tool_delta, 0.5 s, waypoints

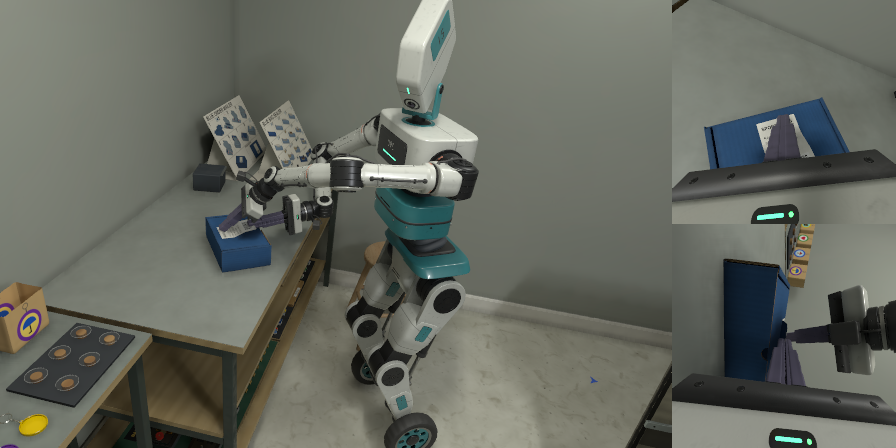R -205 771 1433, -90 14 -41, -12 -99 -6, 0. L -289 772 1404, -64 76 13, -18 -31 93, 0. Base. Camera 1663, 4 46 89, 100 -9 0

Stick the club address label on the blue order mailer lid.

R497502481500500500512 L496497505500499500501 B500500500
